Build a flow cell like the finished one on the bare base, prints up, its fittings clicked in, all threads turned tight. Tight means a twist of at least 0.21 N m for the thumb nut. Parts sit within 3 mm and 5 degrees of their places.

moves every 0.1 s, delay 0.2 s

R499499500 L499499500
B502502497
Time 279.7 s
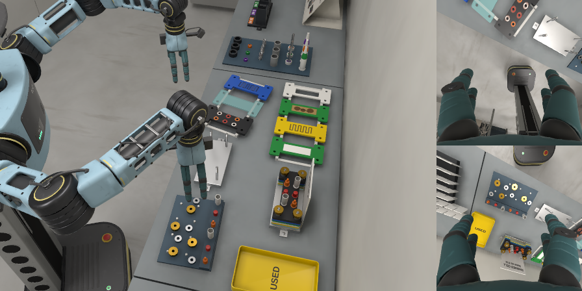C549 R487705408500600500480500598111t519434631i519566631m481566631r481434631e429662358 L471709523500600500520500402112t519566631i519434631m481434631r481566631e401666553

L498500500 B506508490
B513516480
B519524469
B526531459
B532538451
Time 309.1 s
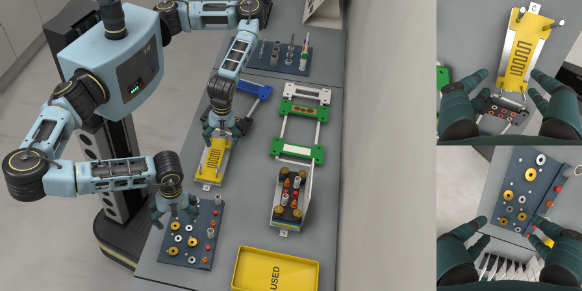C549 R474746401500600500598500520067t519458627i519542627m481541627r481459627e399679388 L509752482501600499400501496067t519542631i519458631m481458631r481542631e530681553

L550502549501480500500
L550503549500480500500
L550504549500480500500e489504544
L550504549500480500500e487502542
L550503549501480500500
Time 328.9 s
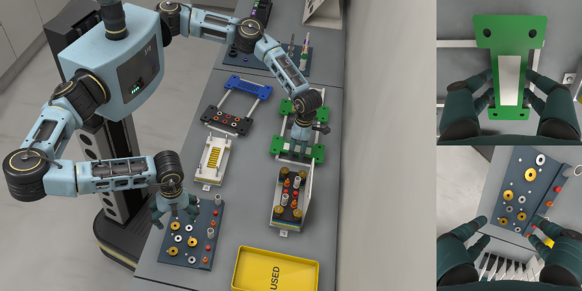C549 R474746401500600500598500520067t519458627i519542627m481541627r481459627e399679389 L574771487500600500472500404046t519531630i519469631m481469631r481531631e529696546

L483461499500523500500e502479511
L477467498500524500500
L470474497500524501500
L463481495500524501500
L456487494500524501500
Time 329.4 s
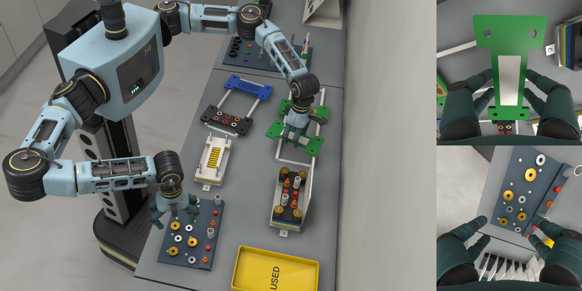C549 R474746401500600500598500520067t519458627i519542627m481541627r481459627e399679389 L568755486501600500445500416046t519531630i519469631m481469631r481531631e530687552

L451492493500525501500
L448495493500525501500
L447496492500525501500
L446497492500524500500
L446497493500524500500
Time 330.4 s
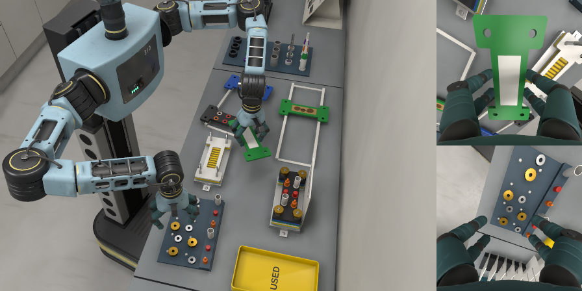C549 R474746401500600500598500520067t519458627i519542627m481541627r481459627e399679389 L528749480501600500404501473046t519531630i519469631m481469631r481531631e530681556

L448498493500524501500
L452499493500523500500
L461502495500519500500
L473507497500516501500
L484511499500512501500
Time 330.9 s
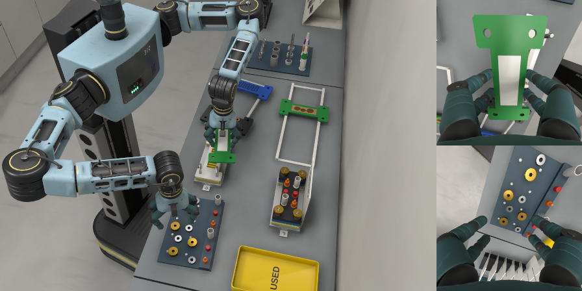C549 R474746401500600500598500520067t519458627i519542627m481541627r481459627e399679389 L506749476501600500400501507046t519531630i519469631m481469631r481531631e529679549

L493514501500509501500
L497513502500506500500
hold
hold
hold
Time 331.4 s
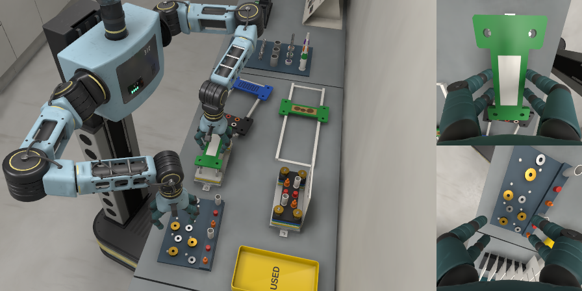C549 R474746401500600500598500520067t519458627i519542627m481541627r481459627e399679389 L501753475500600500403500522046t519531630i519469631m481469631r481531631e528681545

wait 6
L500502500
L500504500
L500506500
L500508501
L500513501
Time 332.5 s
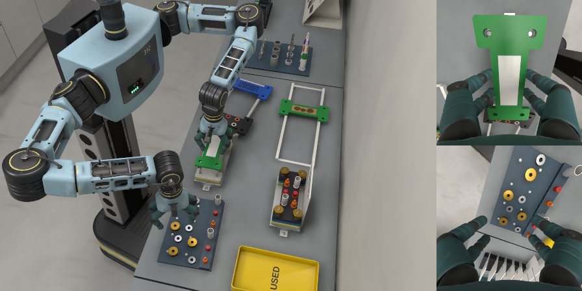C549 R474746401500600500598500520067t519458627i519542627m481541627r481459627e399679389 L501755475500600500403500523046t519531630i519469631m481469631r481531631e528682544

L500519501
L499523501
L499525502
L499522502
L499517502
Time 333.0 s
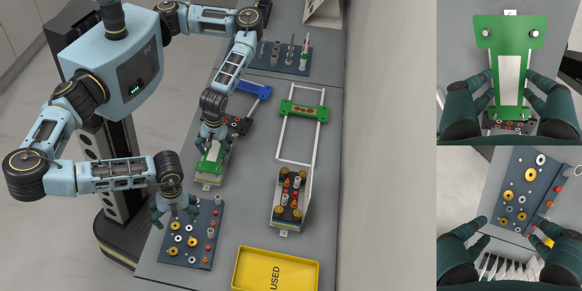C549 R474746401500600500598500520067t519458627i519542627m481541627r481459627e399679389 L501761475500600500403500523046t519531630i519469631m481469631r481531631e528685543

L500509501
hold
hold
hold
L499500501t500490498i500519495m500519495r500481495
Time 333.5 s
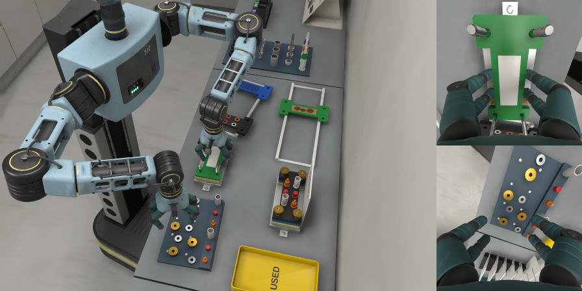C549 R474746401500600500598500520067t519458627i519542627m481541627r481459627e399679389 L501768475500600500403500523046t519531630i519469631m481469631r481531631e528689542

L500501501t500496500i500507499m500507499r500493499
Lt500501500i500499500m500499500r500501500
Lt500503500i500497500m500497500r500503500
Lt500505500i500495500m500495500r500505500
L499497502500499500500t500509500i500490500m500491500r500510500
L499486502500497500500t500507500i500492500r500508500
L500472504500494500500i500495500m500495500r500505500
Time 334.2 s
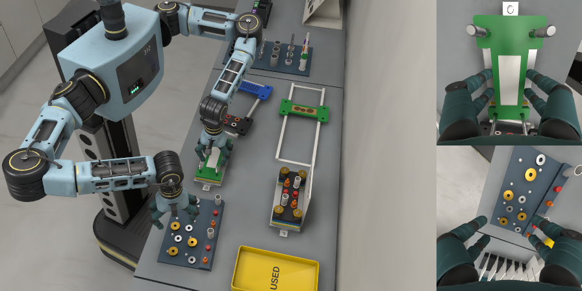C549 R474746401500600500598500520067t519458627i519542627m481541627r481459627e399679389 L501768475500600500403500523053t519535631i519466631m481465631r481534631e528689542

L502459509500488500500i500499500
L505454517500483500500
L509460529500479500500e504476534
L513470540500478500500
L518483551500478500500
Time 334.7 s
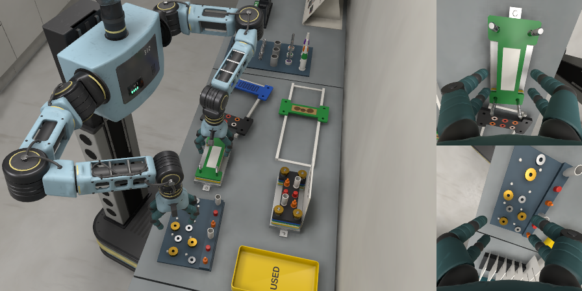C549 R474746401500600500598500520067t519458627i519542627m481541627r481459627e399679389 L501757477500600500401500511067t519541631i519458631m481458631r481542631e529684546

L521494559501478500500
L523501564501478500500
L523505566501479500500
L522505566501479500500
L522506566501479500500
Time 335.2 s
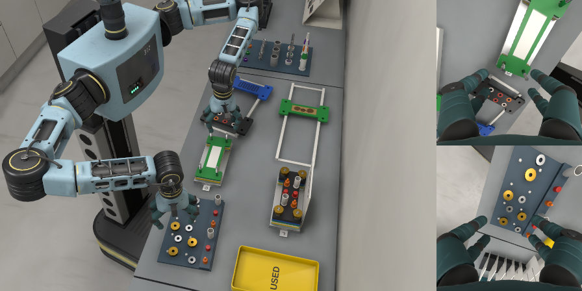C549 R474746401500600500598500520067t519458627i519542627m481541627r481459627e399679389 L509749497501600499402500480067t519541631i519458631m481458631r481542631e529679569

L522506566501479500500
L522507567501479500500
L522506566501480500500
L522506567501480500500
L523506566501480500500
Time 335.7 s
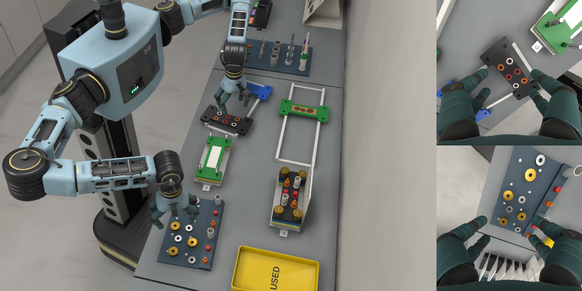C549 R474746401500600500598500520067t519458627i519542627m481541627r481459627e399679389 L519751524501600499413500452067t519541631i519458631m481458631r481542631e518685600

L523507566501479500500
L523507566501479500500
L522507566501479500500e450514525
L520508562501480500500e457514518
L518511554501482500500
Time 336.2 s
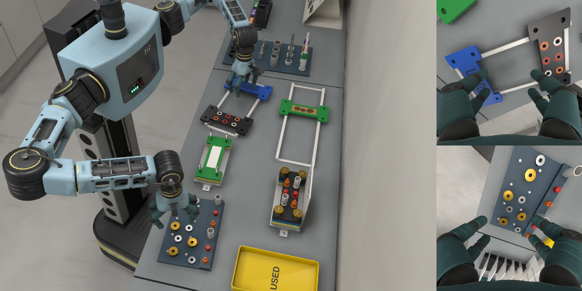C549 R474746401500600500598500520067t519458627i519542627m481541627r481459627e399679389 L528754551500600499430499428067t519541631i519458631m481458631r481542631e495691620

L513517539501484500500
L508523524501487500500
L503524512501490500500
L500521505
L499513502501497499500
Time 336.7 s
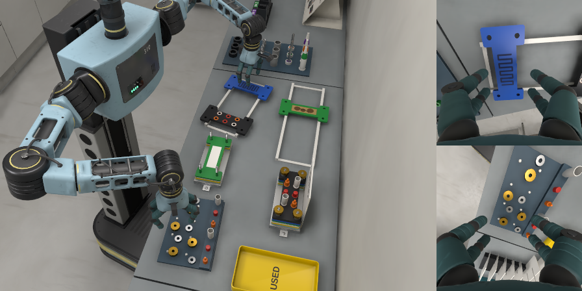C549 R474746401500600500598500520067t519458627i519542627m481541627r481459627e399679388 L535759571500600499451499413067t519541631i519458631m481458631r481542631e482695625

hold
hold
L499500500
hold
hold
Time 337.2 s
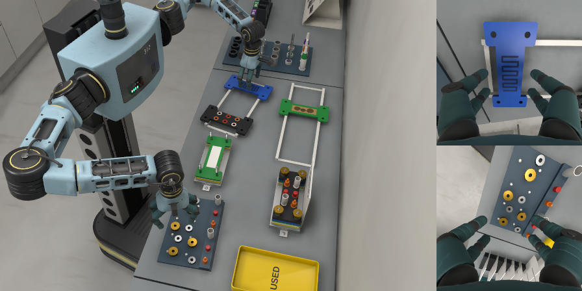C549 R474746401500600500598500520067t519458627i519542627m481541627r481459627e399679388 L536765572500600500456500410067t519541631i519458631m481458631r481542631e483694625

hold
hold
hold
L499500499
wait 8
L499509501
L499519501
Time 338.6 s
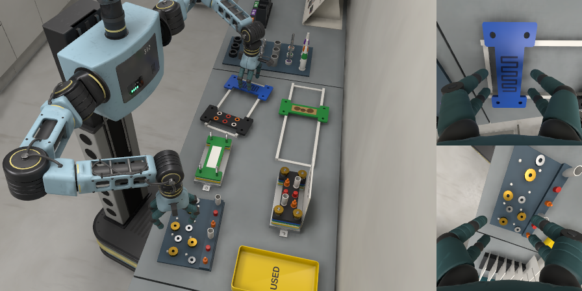C549 R474746401500600500598500520067t519458627i519542627m481541627r481459627e399679388 L536765572500600500456500410067t519541631i519458631m481458631r481542631e483694625

L498523501
L499520500500500500500
L498512500
L499505500
hold
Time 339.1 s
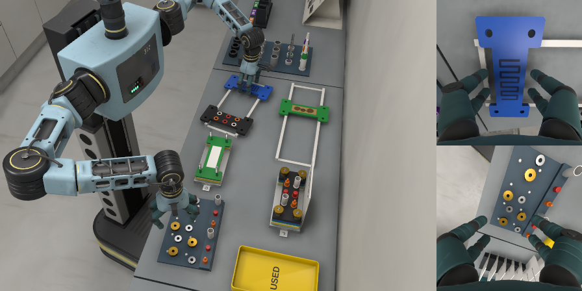C549 R474746401500600500598500520067t519458627i519542627m481541627r481459627e399679388 L536772572500600500456500410067t519541631i519458631m481458631r481542631e485694625

Lt500493501i500506500m500506500r500494500
Lt500497500i500503500m500503500r500497500
Lt500490500i500514499m500515499r500485499
Lt500495500i500505500m500505500r500495500
Lt500495500i500505500m500505500r500495500
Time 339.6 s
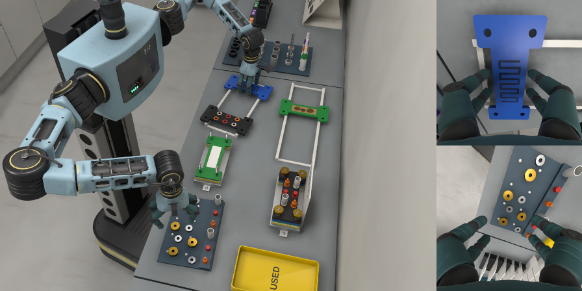C549 R474746401500600500598500520067t519458627i519542627m481541627r481459627e399679388 L536773572500600500456500410059t519537631i519462631m481462631r481538631e485694624

Lt500495499i500508499m500508499r500491499
Lt500487497i500522495m500522495r500478495
Lt500479494i500533489m500533489r500468489
Li500533489m500533489r500467489
Lt500481495i500531490m500531490r500469490
Lt500483496i500529491m500529491r500472491
Lt500484497i500527492m500527492r500473492
Li500526492m500526492r500474492
Lt500485497r500475493
Li500525493m500525493
L499492500500501500500t500486497m500524493r500476493
L499479500500503500500i500524493e493505502
L498464497500507500500
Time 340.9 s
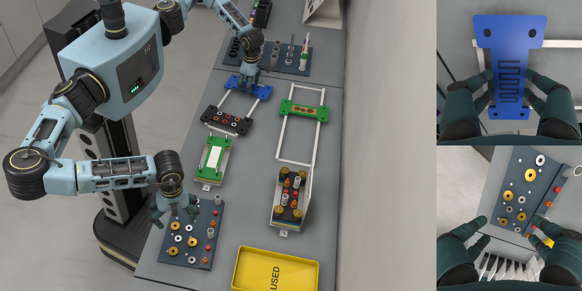C549 R474746401500600500598500520067t519458627i519542627m481541627r481459627e399679388 L536773572500600500456500410046t519531630i519469631m481469631r481531631e485694624

L496453491500514500500
L492451481500519500500
L488456470500522500500
L484467459500523500500
L480479448500523501500
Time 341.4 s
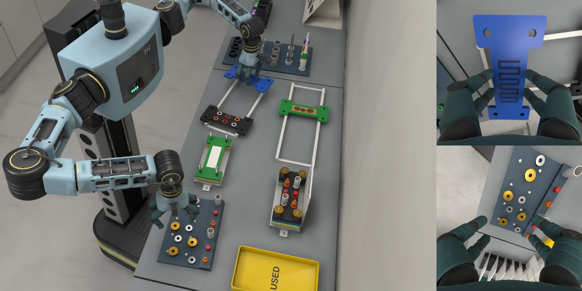C549 R474746401500600500598500520067t519458627i519542627m481541627r481459627e399679389 L534758568501600500442500419046t519531630i519469631m481469631r481531631e483695625

L478489441500522501500
L477494437500521501500
L476497436500521500500
L475497436499521500500e554481455
L475497436499521500500e552478450
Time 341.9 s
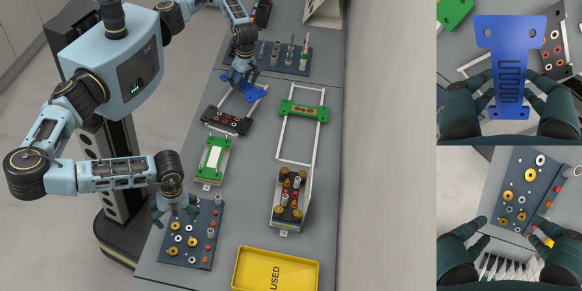C549 R474746401500600500598500520067t519458627i519542627m481541627r481459627e400679388 L527750546500600501419501441046t519531630i519469631m481469631r481531631e498690619

L475497436499521501500e549478443
L475498437499521501500
L475497436499521501500
L475497435499521500500
L475498436499520500500
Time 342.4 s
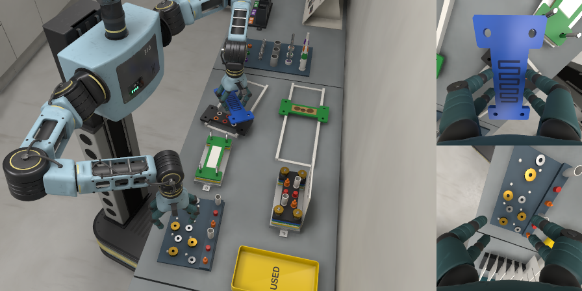C549 R474746401500600500598500520067t519458627i519542627m481541627r481459627e399679389 L517749519500600501405501468046t519531630i519469631m481469631r481531631e520682597

L475498436499520500500
L475498436498521501500e510496429
L476498438498521501500e503496430
L477497441498520500500
L481501451499517500500
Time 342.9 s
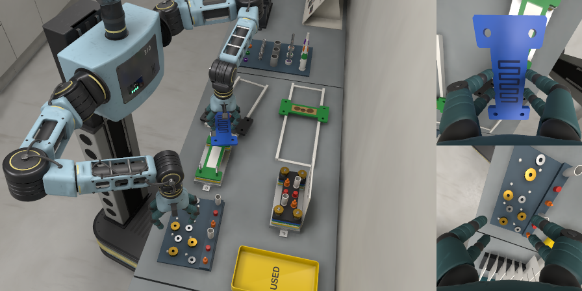C549 R474746401500600500598500520067t519458627i519542627m481541627r481459627e399679389 L507748492500600501400500498046t519531630i519469631m481469631r481531631e530679566

L485506464499514500500
L491511478499510500500
L496515490499508500500
L498514497
hold
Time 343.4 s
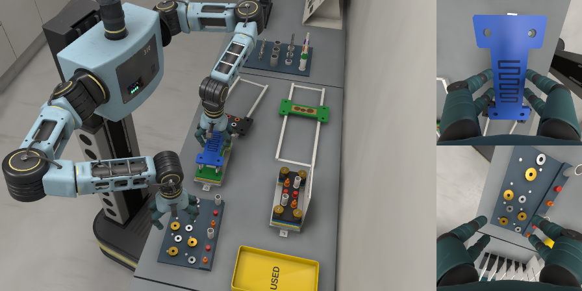C549 R474746401500600500598500520067t519458627i519542627m481541627r481459627e399679388 L501751475500600501402500520046t519531630i519469631m481469631r481531631e528679545

L499503501499501500500
hold
L500500502
hold
hold
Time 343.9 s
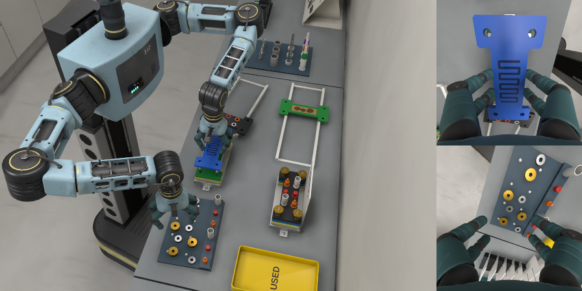C549 R474746401500600500598500520067t519458627i519542627m481541627r481459627e399679389 L501754475500600500403500523046t519531630i519469631m481469631r481531631e528681544

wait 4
L499501502
L500503502
L500505502
L500507502
L499512502
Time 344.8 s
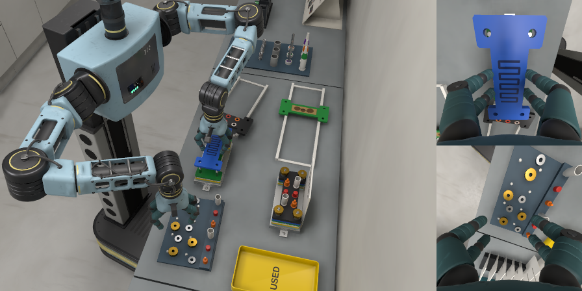C549 R474746401500600500598500520067t519458627i519542627m481541627r481459627e399679388 L501754475500600500403500523046t519531630i519469631m481469631r481531631e528682544

L499517501
L499521501
L500522501
L499519502
L500514502499500499500
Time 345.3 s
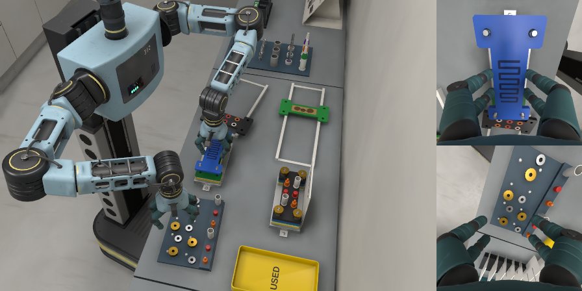C549 R474746401500600500598500520067t519458627i519542627m481541627r481459627e399679388 L501760475500600500403500523046t519531630i519469631m481469631r481531631e528684543

L499508502
hold
hold
L500499501
hold
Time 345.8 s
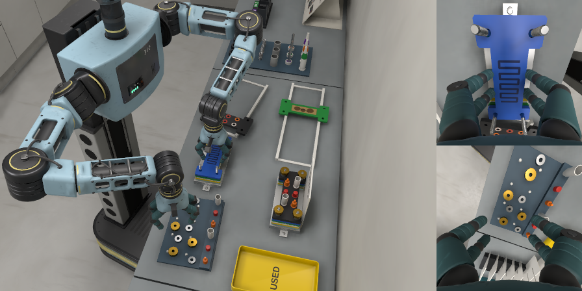C549 R474746401500600500598500520067t519458627i519542627m481541627r481459627e399679388 L501766475501600500403501523046t519531630i519469631m481469631r481531631e528687542

hold
hold
hold
L500499502
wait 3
Lt500490498i500519495m500519495r500482495
L500500501t500496500i500506499m500507499r500494499
Lt500501500i500499500m500499500r500501500
Lt500503500i500497500m500497500r500503500
L499500502t500505500i500495500m500495500r500504500
L499498502t500509500i500490500m500490500r500509500
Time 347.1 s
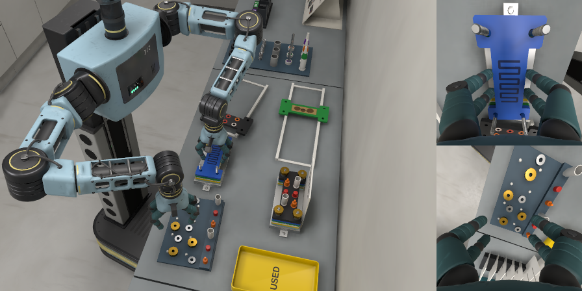C549 R474746401500600500598500520067t519458627i519542627m481541627r481459627e399679388 L501766475501600500403501523050t519533631i519467631m481467631r481533631e528687543

L499489502500497500500t500507500i500492500m500492500
L500479502500493500500i500495500m500495500r500505500
L500470504500487500500i500499500
L501466507500482500500
L502467511500479500500
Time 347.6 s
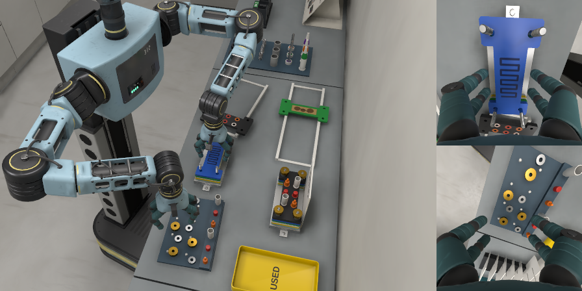C549 R474746401500600500598500520067t519458627i519542627m481541627r481459627e399679388 L501762475501600500402501518067t519541631i519458631m481459631r481541631e529686543

L503472516500478501500
L504478521500477501500
L505484526500477501500e502490526
L507490532501477500500e502492531
L508497536501477500500e501494535
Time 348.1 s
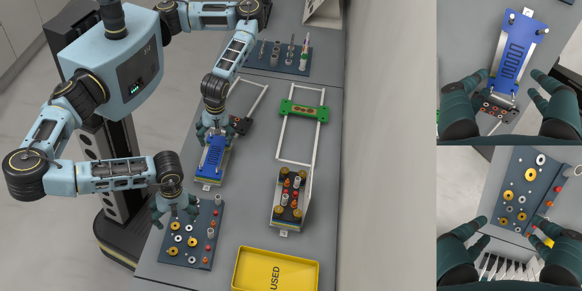C549 R474746401500600500598500520067t519458627i519542627m481541627r481459627e399679388 L502750481500600499401500488067t519542631i519458631m481458631r481541631e529680550

L509502540501477500500
L509506543500477500500
L510507545500477500500
L510508546500477500500
L510509546501477500500
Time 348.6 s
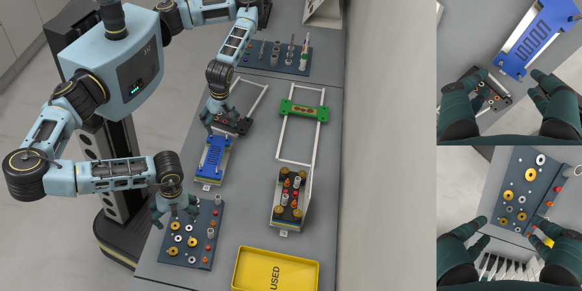C549 R474746401500600500598500520067t519458627i519542627m481541627r481459627e399679389 L506749496500600499410500455067t519542631i519458631m481458631r481541631e530678565

L510509546501477500500
L510509545501477500500
L509510543501477500500
L508512537501479500500
L506515530501480500500
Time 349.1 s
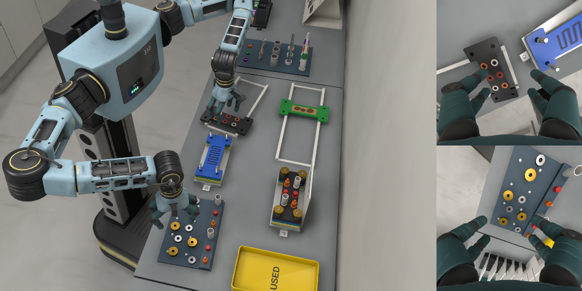C549 R474746401500600500598500520067t519458627i519542627m481541627r481459627e399679389 L510753515500600499430500428067t519542631i519458631m481458631r481541631e525682587

L503519520500483500500
L502522511500485500500e496506506
L500521505500489500500
L500517501500493500500
L499511501
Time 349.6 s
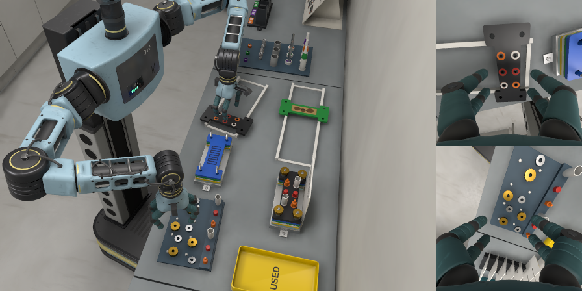C549 R474746401500600500598500520067t519458627i519542627m481541627r481459627e399679389 L513761525500600500452500412067t519542631i519458631m481458631r481541631e518686599

hold
hold
hold
L499499500
hold
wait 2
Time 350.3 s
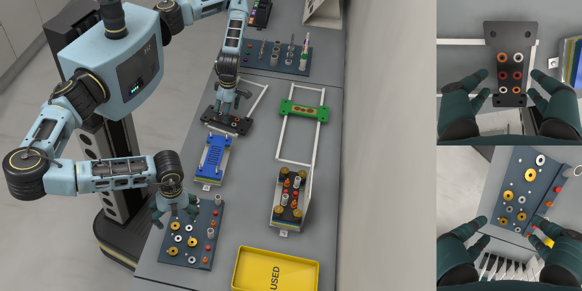C549 R474746401500600500598500520067t519458627i519542627m481541627r481459627e399679389 L513764525500600500456500410067t519542631i519458631m481458631r481541631e519687598

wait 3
L499510500
L499520500
L499525500
L500521500
L499513501
hold
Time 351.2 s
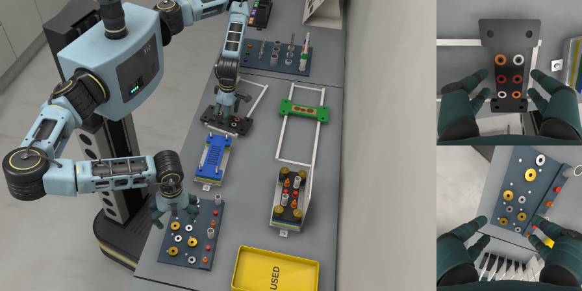C549 R474746401500600500598500520067t519458627i519542627m481541627r481459627e399679388 L513769525500600500456500410067t519542631i519458631m481458631r481541631e520689597

hold
Lt500493500i500506500m500506500r500494500
Lt500497500i500503500m500503500r500496500
Lt500490500i500514499m500515499r500485499
Lt500495500i500505500m500505500r500495500
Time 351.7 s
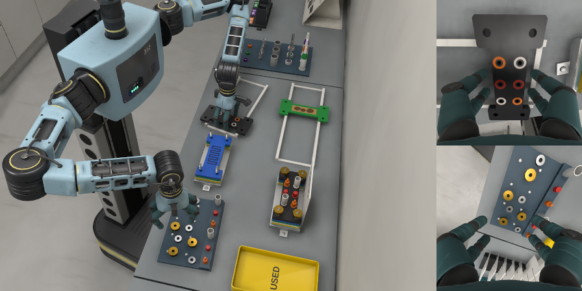C549 R474746401500600500598500520067t519458627i519542627m481541627r481459627e399679389 L512773525500600500456500410064t519540631i519460631m481459631r481540631e520690596

Lt500495500i500505500m500505500r500495500
Lt500495500i500508499m500508499r500491499
Lt500487497i500522495m500522495r500478495
Lt500480494i500533489m500533489r500467489
Lt500480495i500533489m500533489
Lt500482496i500531490m500531490r500470490
Lt500484496i500528491m500528491r500472491
Lt500485496i500526492m500526492r500474492
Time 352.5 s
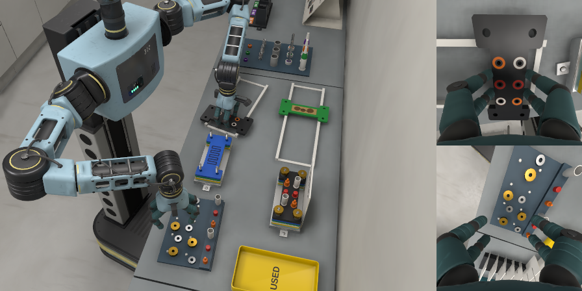C549 R474746401500600500598500520067t519458627i519542627m481541627r481459627e399679389 L512773525500600500456500410046t519531630i519469631m481469631r481531631e520690596

Lt500486497i500525493m500525493r500475493
Li500524493m500524493r500476493
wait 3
L500500500
hold
hold
L499499500
hold
hold
R500501499499505500500t500510490i500486485m500486485r500514485 L499488500500502500500
R500503497499510500500t500514485 L499477500500505500500
R501506494498516499500t500512486i500488486m500489486r500511486 L499466498500511500500
R502508492497520499500t500508491i500493491m500493491r500507491 L498463496500517500500
R503509491497523500500t500508496i500492495m500492495r500508495 L497463492500521500500e502483495
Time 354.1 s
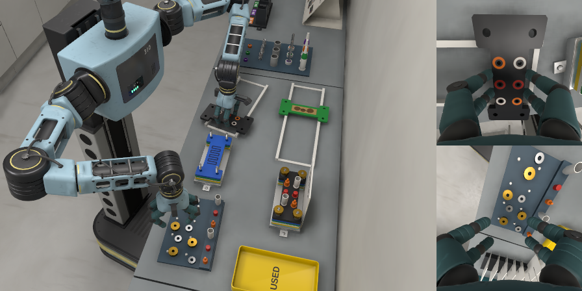C549 R474747401500600499599500516047t519468618i519531618m481531618r481469618e400679388 L513770524500600500454500411046t519531630i519469631m481469631r481531631e520689596

R503509490497524500500t500503499i500498499m500498499r500502499 L496467487500523500500e506484489
R503508490497524500500t500506496i500491495m500491495r500509495 L495472482500524500500e509484482
R503509490497524500500t500504500i500496500m500496500r500504500 L494477478500524500500
R503508490497524500500t500508496i500489494m500489494r500511494 L492481473500524500500
R503508491497523501500t500501501i500500501m500500501r500500501 L491485468500523500500
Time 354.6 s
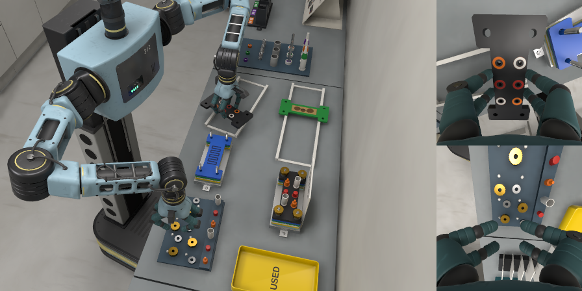C549 R476751397499600496599500484027t519478609i519522609m481522609r481478609e402679388 L512756521500600500431500428046t519531630i519469631m481469631r481531631e521683595

R503508490496523501500m500501502r500499502 L490489463500523500500
R503509491497523501500 L490493460500523500500
R503509490497524501500t500499501 L489495458500523500500
R503509491497524502500 L488496457499523500500
R503508491497524502500 L488496457499523500500
